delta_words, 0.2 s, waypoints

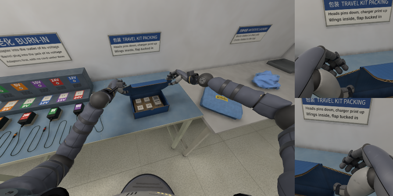R 148 398 549, -65 73 18, -12 -34 93, 33, tips 15 23 125, 21 71 126, 4 71 125, -13 71 121, -28 73 109. L -137 397 468, 46 73 51, 39 35 -85, 33, tips 15 -23 124, 21 -70 125, 4 -71 125, -12 -71 122, -28 -73 110. Head 1 46. Camera 588, 0 72 70, 100 0 0

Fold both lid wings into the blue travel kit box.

R left 4 away 2 close 17t500508500i500489500m500491500r500491500l500491500 L left 4 away 2 close 12t499494500i500507500m500507500r500509500l500509500 E499500
